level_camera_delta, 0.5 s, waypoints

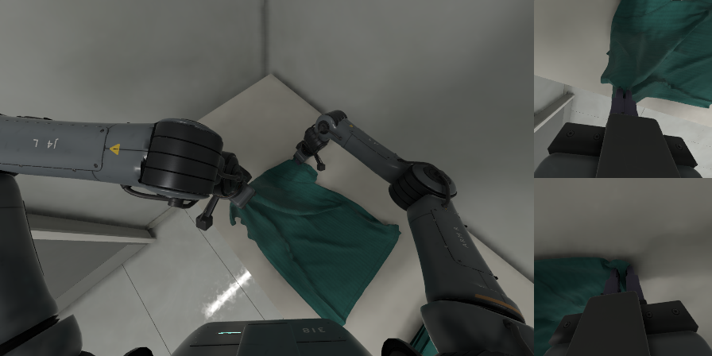R 153 735 373, -10 99 11, 77 1 64, 16. L -68 469 135, 9 99 10, 77 0 -64, 3. Base. Camera 751, 0 93 36, 100 0 0

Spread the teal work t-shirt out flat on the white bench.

R501502498500500500486 L500500500500500500498 B500500500
